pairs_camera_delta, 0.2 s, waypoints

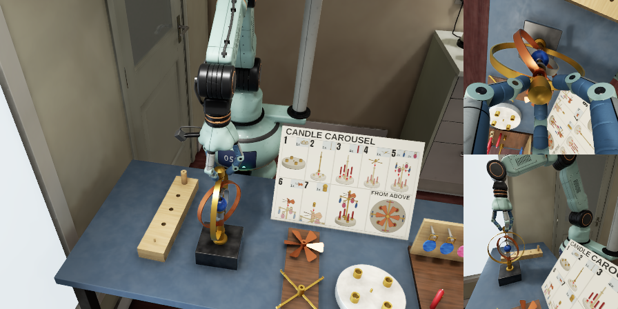R -31 41 994, 0 79 62, 42 -56 71, 32, tips 0 -23 147, 22 12 146, -21 12 146. Base. Camera 1769, 1 -80 -60

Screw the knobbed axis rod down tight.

position x=+0 y=+0 z=+0 rotation rx=-0.1 ry=-4.3 rz=-3.5 grip=-8 thumb thumb_x=+0 thumb_y=+5 thumb_z=+0 index index_x=-3 index_y=-1 index_z=+0 middle middle_x=+4 middle_y=-2 middle_z=+0 | base forward=+0 left=+0 turn_left=+0.0
